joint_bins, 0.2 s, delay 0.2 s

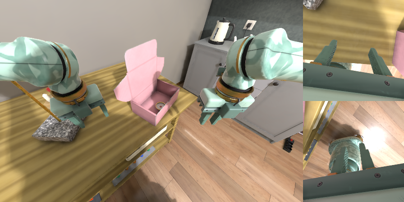R joints 119 52 -87 131 142 -115 118, 411 -188 140, 0 1 -100, 1 -100 -1, 26. L joints 136 51 -107 133 132 -100 143, 425 200 132, 9 4 -100, 56 -83 2, 70. Torso joints 176. Base. Head 0 46. Camera 224 0 427, 69 0 -72, 0 -100 0

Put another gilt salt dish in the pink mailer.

128 128 128 128 128 128 128 60 133 167 127 134 133 109 99 163 128 128 128 128 128 128
